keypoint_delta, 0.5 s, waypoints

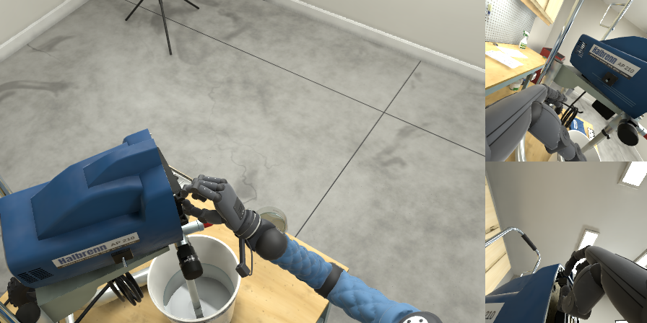R -151 856 575, -97 -6 23, 11 -98 18, 8, tips 17 29 108, 25 64 109, 6 44 74, -13 40 66. L -207 1070 331, 16 39 91, 99 -5 -15, 96, tips 17 13 122, 29 -106 123, 6 -107 125, -18 -107 121. Camera 1649, -2 79 61, 100 3 0

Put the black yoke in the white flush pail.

R487501498503496509504496508t500500500i500500500m500500500r500500499 L500500500500500500500500500
